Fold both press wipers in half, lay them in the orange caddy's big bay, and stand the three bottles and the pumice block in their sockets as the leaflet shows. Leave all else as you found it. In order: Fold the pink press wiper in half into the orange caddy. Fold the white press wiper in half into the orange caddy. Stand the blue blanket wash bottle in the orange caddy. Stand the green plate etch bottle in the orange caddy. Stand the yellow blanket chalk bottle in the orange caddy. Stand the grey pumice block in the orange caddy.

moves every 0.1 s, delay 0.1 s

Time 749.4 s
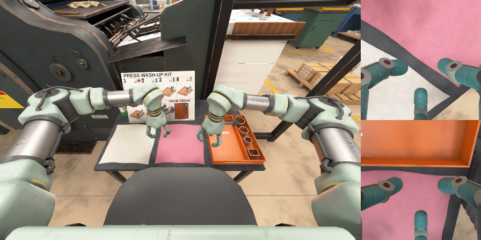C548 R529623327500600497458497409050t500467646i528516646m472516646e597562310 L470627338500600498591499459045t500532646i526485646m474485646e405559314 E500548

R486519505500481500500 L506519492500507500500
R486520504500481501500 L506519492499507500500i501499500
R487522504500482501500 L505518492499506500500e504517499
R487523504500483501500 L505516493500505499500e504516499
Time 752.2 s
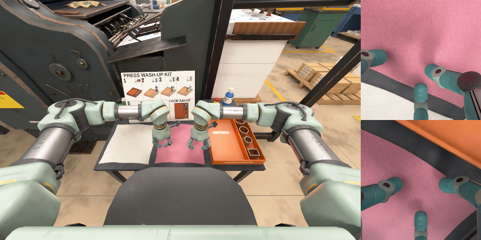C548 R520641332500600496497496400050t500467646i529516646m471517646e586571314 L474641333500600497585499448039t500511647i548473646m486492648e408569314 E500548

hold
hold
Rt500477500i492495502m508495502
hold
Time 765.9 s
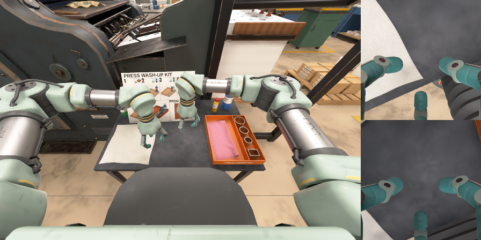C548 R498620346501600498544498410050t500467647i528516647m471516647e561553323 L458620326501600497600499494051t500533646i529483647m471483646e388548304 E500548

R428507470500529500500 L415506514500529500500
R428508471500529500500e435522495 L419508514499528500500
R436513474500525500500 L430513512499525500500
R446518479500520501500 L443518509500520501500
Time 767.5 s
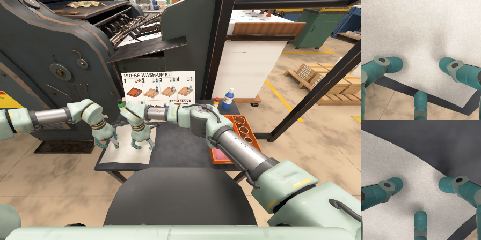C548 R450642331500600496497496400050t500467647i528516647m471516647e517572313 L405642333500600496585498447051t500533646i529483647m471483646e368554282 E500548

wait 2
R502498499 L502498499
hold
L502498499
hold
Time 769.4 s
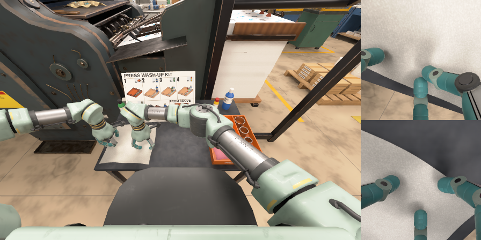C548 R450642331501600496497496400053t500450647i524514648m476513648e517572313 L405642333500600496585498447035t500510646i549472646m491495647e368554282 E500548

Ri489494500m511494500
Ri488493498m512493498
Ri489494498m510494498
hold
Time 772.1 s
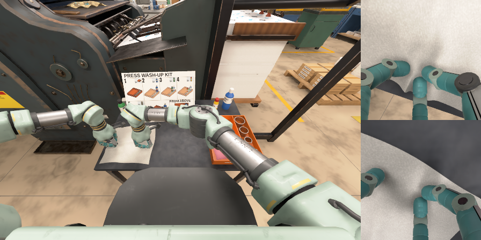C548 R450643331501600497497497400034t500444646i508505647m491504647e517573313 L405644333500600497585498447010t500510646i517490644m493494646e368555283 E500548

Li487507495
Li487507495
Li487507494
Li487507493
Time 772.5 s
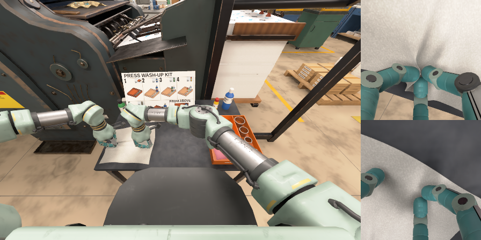C548 R450643331501600497497497400034t500444646i508505647m491504647e517573313 L405644333500600496585498448004t500511647i509496643m491496646e368555283 E500548

Li486507493
hold
Rt500523500
Rt500516504
Rt500524500
Rt500526498
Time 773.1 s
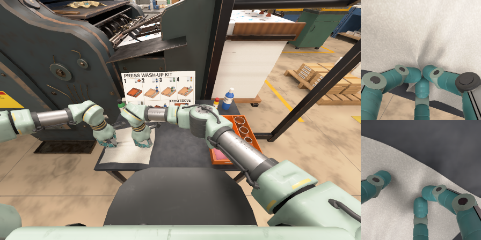C548 R450643332500600499497499400028t500453649i508505647m491505647e517573313 L405644333500600496585498447004t500511647i507496643m490496647e368555282 E500548

Rt500528496
Rt500526496
Rt500524494
Rt500523494
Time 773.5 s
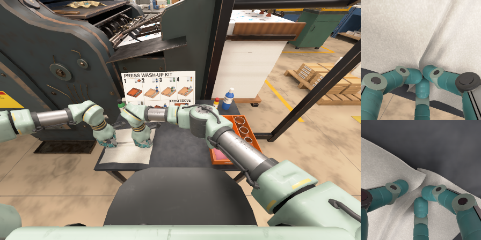C548 R450644332500600498497498400008t500482645i508504647m492504647e517573313 L405644333500600496585498447004t500511647i506496643m490497647e368555282 E500548

R501501497t500521492m500501500
Rt500521491
hold
hold
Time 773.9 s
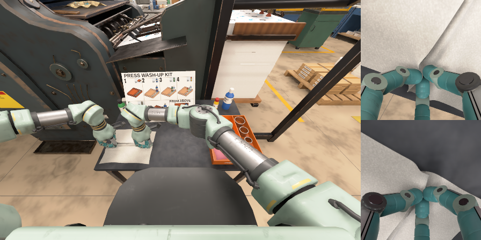C548 R450643332500600497497497400002t500496643i508508647m492508647e517573313 L405644333500600496585498448003t500511647i505496642m489497647e368555282 E500548

hold
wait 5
R501500497 L501500497
R501499497 L501498497
R501495498 L501494498
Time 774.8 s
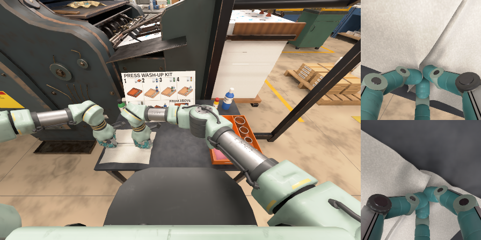C548 R450643331500600497497497400000t500501640i508508647m491508647e517573313 L405644332500600496585498448003t500512647i505496642m489497647e368555282 E500548

R500490498 L502490498
R500485499i500497499 L502484499
R500482499 L502482499
R500486499 L502486499
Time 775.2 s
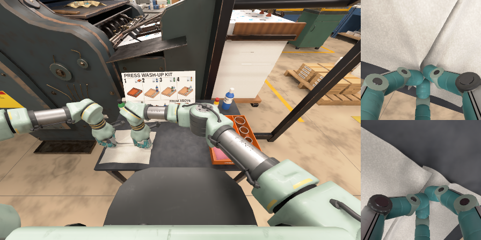C548 R450640331501600496497496400002t500502640i509508648m490508648e517571314 L405640332500600496585498447003t500512647i503496642m488497647e368553282 E500548

hold
L501497499
hold
hold
hold
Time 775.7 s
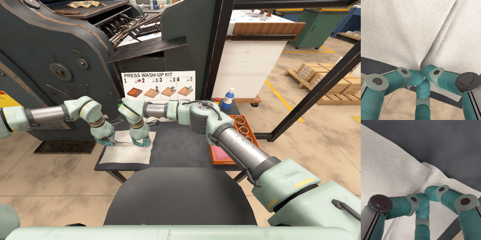C548 R450638331501600496497496400003t500503639i509509648m490508648e517570314 L405638332500600496585498448003t500512647i503496642m488497647e367552281 E500548

hold
Rt500483507
Rt500483504
Rt500481505
Rt500481503
Rt500478503
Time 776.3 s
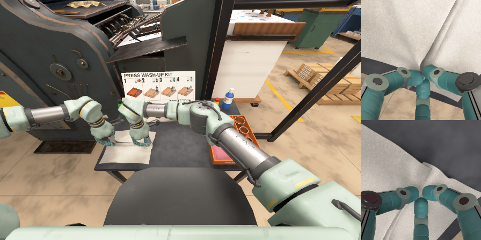C548 R450638331501600496497496400008t500484645i509505647m491505647e517570314 L405638332500600496585498447003t500512647i503496642m488497647e368552282 E500548

Rt500478502
Rt500478500
Rt500485500
hold
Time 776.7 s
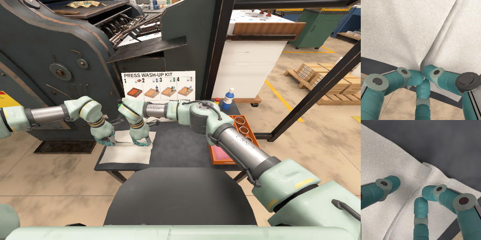C548 R450638331501600496497496400026t500457647i509505647m491505647e517570314 L405638332500600496585498447003t500512647i503496642m488497647e367552282 E500548

Rt500497500
hold
hold
R502501495503500500500
R502503491506500501500
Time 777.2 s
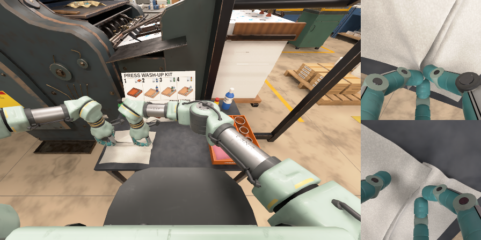C548 R450638331501600497497497400030t500452647i509505647m491505647e517570314 L405638332500600496585498447003t500512647i503496642m488497647e368552282 E500548

R502507490
R501508492
R501509495
R501507497
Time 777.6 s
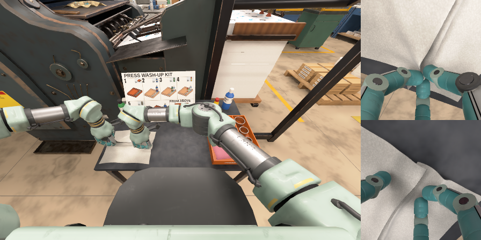C548 R450641329500600502497502400030t500452647i509505647m491505647e519572314 L405638332500600496585498447003t500512647i503496642m488497647e367552282 E500548

R501504499
R501501499
hold
hold
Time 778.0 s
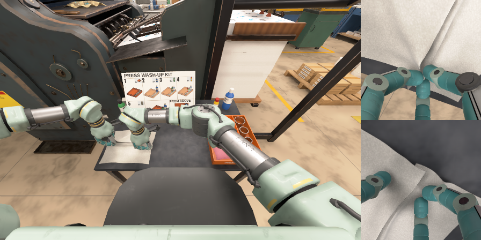C548 R450643328500600501497501400030t500452647i509505647m491505647e519573314 L405638332500600496585498447003t500512647i503496642m488497647e367552282 E500548

hold
R501500499
R501503499
R501505499
R501505499
R501504499
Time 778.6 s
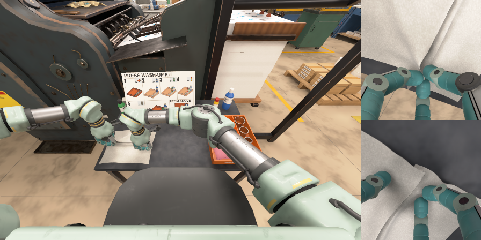C548 R450644329500600501497501400030t500452647i509505647m491505647e519574314 L405638332500600496585498447003t500512647i503496642m488497647e367552282 E500548

R501503499
hold
hold
Rt500483500
Rt500488501
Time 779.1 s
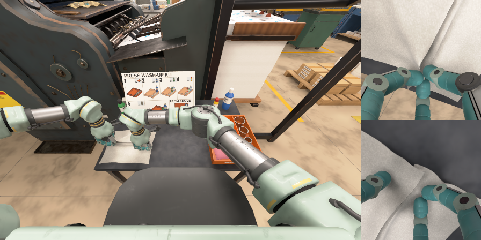C548 R450644329500600501497501400030t500451647i509505646m492505646e518574314 L405638332500600496585498447003t500512647i503496642m488497647e367552282 E500548

Rt500490501
Rt500493501
Rt500493501
Rt500492500
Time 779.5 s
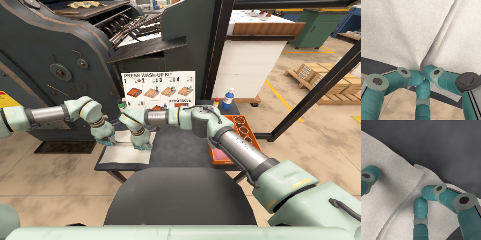C548 R450644329500600501497501400040t500436648i509505646m492505646e518574314 L405638332500600496585498447003t500512647i503496642m488497647e367552282 E500548

Rt500492499
Rt500491499
Rt500492499
Rt500493499
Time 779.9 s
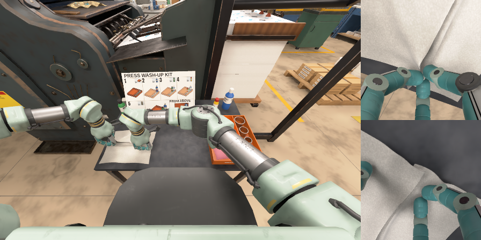C548 R450644329500600501497501400047t500426648i509505646m492505646e518574314 L405638332500600496585498447003t500512647i503496642m488497647e367552282 E500548

Rt500493498
Rt500493498
Rt500493498
Rt500503500
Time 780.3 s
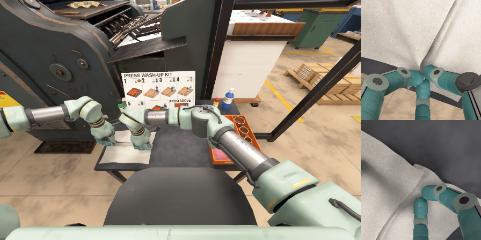C548 R450644329500600501497501400053t500417646i509505646m492505646e518574314 L405638332500600496585498447003t500512647i503496642m488497647e367552282 E500548

Rt500519504
hold
Rt500520502
Rt500517499
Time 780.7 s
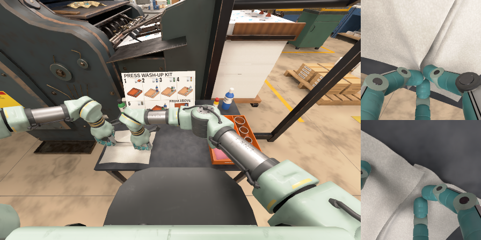C548 R450644329500600501497501400043t500432649i509505646m492505646e518574314 L405638332500600496585498447003t500512647i503496642m488497647e367552282 E500548

R501502499t500516499
Rt500514498
hold
hold
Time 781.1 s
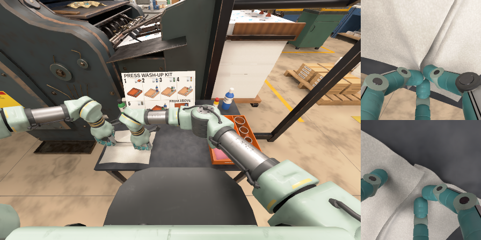C548 R450644329500600501497501400030t500451647i509505646m492505646e518573314 L405638332500600496585498447003t500512647i503496642m488497647e367552282 E500548

hold
hold
R501502500499500500500
R501501500496499499500
R501501500494499499500
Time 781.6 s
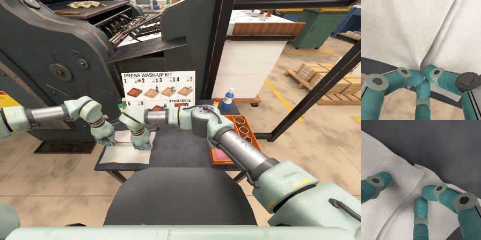C548 R450644329500600500497500400028t500453647i509505646m492505646e518573314 L405638332500600496585498447003t500512647i503496642m488497647e367552282 E500548

hold
R501502499
hold
R501502498
hold
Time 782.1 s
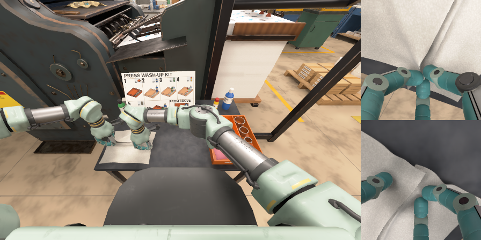C548 R450644329501600497498497400028t500453646i509505647m492505647e517573313 L405638332500600496585498447003t500512647i503496642m488497647e367552282 E500548

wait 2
Rt500483500
Rt500488501
hold
R502502501t500490501
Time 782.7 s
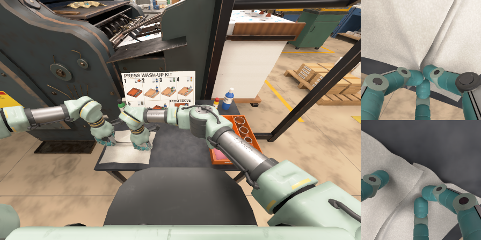C548 R450643328501600497498497400031t500449647i509505647m492505647e517573313 L405638332500600496585498448003t500512647i503496642m488497647e367552282 E500548

Rt500490501
hold
Rt500489501
hold
Rt500488501
Rt500488500
Rt500487500
Rt500487500
hold
Rt500487500
Rt500486500
hold
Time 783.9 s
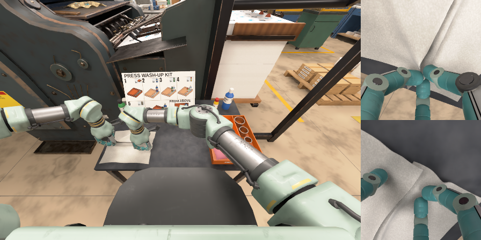C548 R449643328501600497498497400033t500445649i508505647m492505647e517573314 L405638333500600496585498447003t500512647i503496642m488497647e367553282 E500548

hold
R502502503t500486499
R502501504t500486499
R502500504t500486499
R503500504t500488499
R503499503t500489499
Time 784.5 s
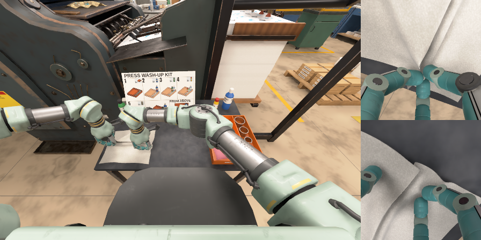C548 R450643329501600497498497400039t500436649i508505647m492505647e517573313 L405638332500600496585498447003t500512647i503496642m488497647e368552282 E500548

R502499503t500490499
R502499503t500490499
R501498498500500500500t500490498
Rt500490497
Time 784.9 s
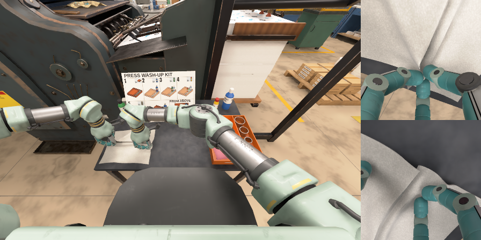C548 R450643330501600496498496400047t500425648i508505647m492505647e517572313 L405638332500600496585498447003t500512647i503496642m488497647e367552282 E500548

Rt500490497
Rt500491497
hold
R501498499
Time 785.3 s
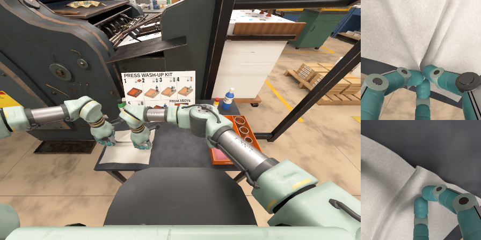C548 R450643329501600496498496400055t500413645i508505647m492505647e517572313 L405638332500600496585498447003t500512647i503496642m488497647e367552281 E500548

R501496501500500501500
R501494502499501501500
hold
hold
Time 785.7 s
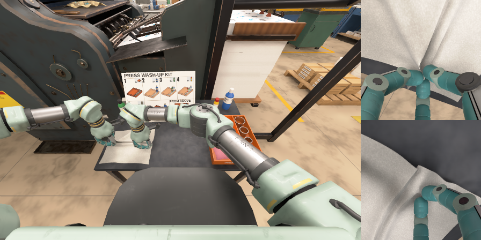C548 R450642330500600496497496400056t500411644i508505647m492505647e517572313 L405638332500600496585498447003t500512647i503496642m488497647e367552282 E500548

hold
Rt500502501
Rt500512503
Rt500524507
Rt500524506
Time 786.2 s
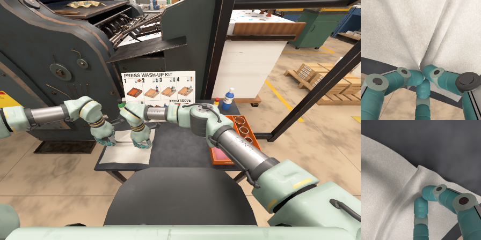C548 R450642330500600495497495400048t500423648i508505647m492505647e517572313 L405638332500600496585498447003t500512647i503496642m488497647e367552282 E500548

Rt500524503
Rt500518500
Rt500515498
Rt500513497
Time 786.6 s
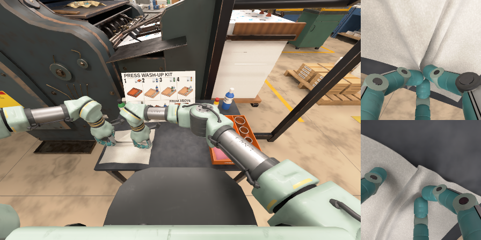C548 R450642330500600495497495400031t500449650i508505647m492505647e517572313 L405638332500600496585498447003t500512647i503496642m488497647e367552282 E500548

Rt500511496
hold
hold
R501499499t500501500
R501503499
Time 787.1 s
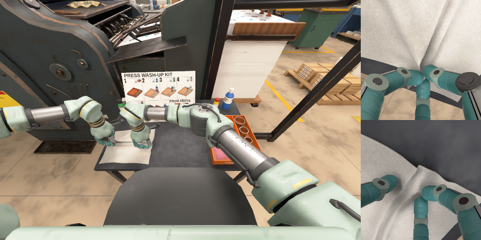C548 R450642330500600495497495400023t500460646i508505647m492505647e517572313 L405638332500600496585498447003t500512647i503496642m488497647e367552282 E500548

R501507499
R501507498
R501505499
hold
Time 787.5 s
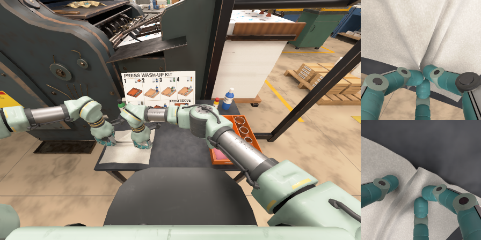C548 R450643330500600496497496400023t500461646i508505647m492505647e517573313 L405638332500600496585498447003t500512647i503496642m488497647e367552282 E500548

R501502498
hold
R501501498
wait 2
Rt500516501
Rt500517501
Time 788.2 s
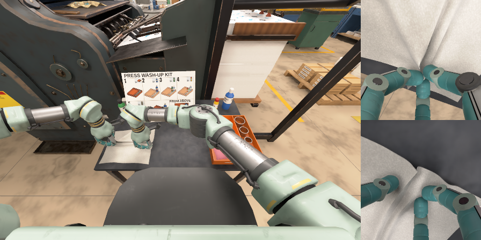C548 R450643330500600497497497400022t500463647i508505647m492505647e517573313 L405638332500600496585498447003t500512647i503496642m488497647e367552282 E500548

Rt500521498
Rt500525494
Rt500525492
Rt500522492
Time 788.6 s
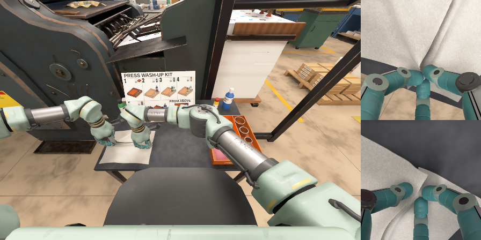C548 R450644330500600496497496400005t500488644i509504646m492505646e517573313 L405638332500600496585498447003t500512647i503496642m488497647e367552282 E500548

Rt500521490
Rt500518491
hold
hold
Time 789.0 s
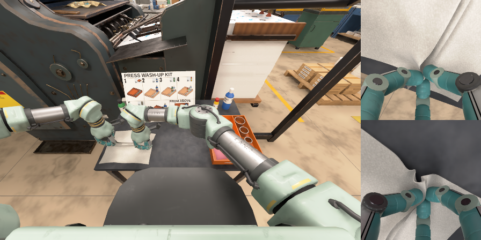C548 R450644330500600496497496400004t500495643i509510647m492509647e517573313 L405638332500600496585498447003t500512647i503497642m488497647e367552282 E500548

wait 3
R502499497
R501498497
R501494498 L501498499
R500490498 L502498499
R500484499 L502497499
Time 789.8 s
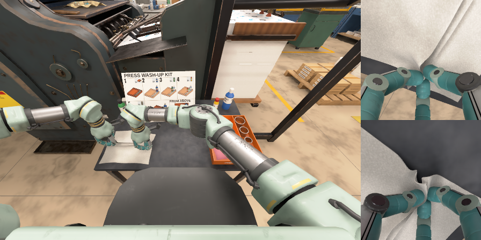C548 R450643330500600495497495400004t500497642i510511648m492510648e517572313 L406638332500600496585498447003t500512647i503497642m488497647e368552282 E500548

R500482499 L503497499
R501486500
R501492499
hold
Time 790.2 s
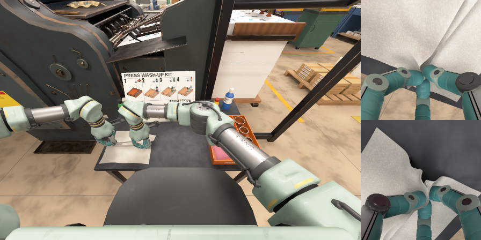C548 R450638330500600495497495400004t500499642i510511648m491511648e517569314 L406638332500600496585498447003t500512647i503497642m488497647e368552282 E500548

hold
hold
R503487500502499501500 L502487498502499500500
R505474501504497501500 L504474497504498500500
R509460503504496501500 L508459496504496500500
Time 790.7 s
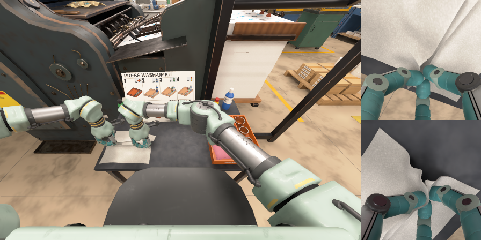C548 R450636330500600496498496400004t500499642i510511648m491511648e519567315 L406636332500600497585498448003t500512647i503497642m488497647e367551280 E500548

R512453505502494500500 L513452495503494500500
R521451513500488500500 L522451494501488500500
R530454522500481500500 L532454493500481500500
R541462532500474500500 L547462493499474500500
